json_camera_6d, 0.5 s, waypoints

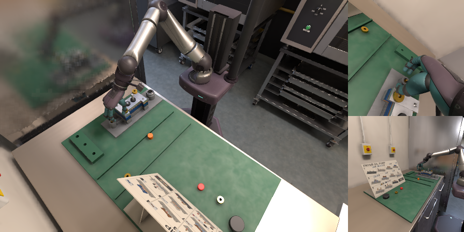R -261 -7 873, -3 62 79, -66 58 -48, 37, tips 24 27 123, 24 79 125, 6 79 125, -10 41 66, -22 39 60. Base. Camera 817, 2 -61 -79
{"arm": {"position": [-0.261, -0.007, 0.873], "rotation": [0.753, 0.530, -0.391, -0.658, 0.581, -0.480], "gripper": 0.037, "thumb": [0.024, 0.027, 0.123], "index": [0.024, 0.079, 0.125], "middle": [0.006, 0.079, 0.125], "ring": [-0.010, 0.041, 0.066], "little": [-0.022, 0.039, 0.060]}, "base": [0.000, 0.000, 0.000]}

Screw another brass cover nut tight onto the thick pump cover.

{"arm": {"position": [-0.244, -0.018, 0.891], "rotation": [0.759, 0.531, -0.376, -0.650, 0.594, -0.473], "gripper": 0.064, "thumb": [0.013, 0.000, 0.121], "index": [0.024, 0.079, 0.125], "middle": [0.006, 0.079, 0.125], "ring": [-0.010, 0.041, 0.066], "little": [-0.022, 0.039, 0.060]}, "base": [0.000, 0.000, -0.002]}
